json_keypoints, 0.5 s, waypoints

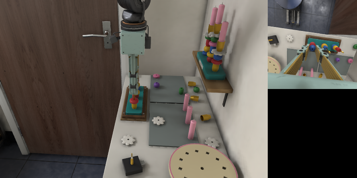R 650 474 140, 0 0 -100, 0 100 0, 30. Base. Camera 711 -254 599, -7 84 -54, 100 8 -1
{"arm": {"points": [650.4, 474.6, 259.6, 650.2, 449.4, 139.7, 650.2, 499.3, 139.6]}, "base": [0.0, 0.0, 0.000]}

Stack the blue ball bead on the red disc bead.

{"arm": {"points": [650.2, 474.7, 220.8, 650.3, 452.5, 100.8, 650.3, 496.8, 100.8]}}
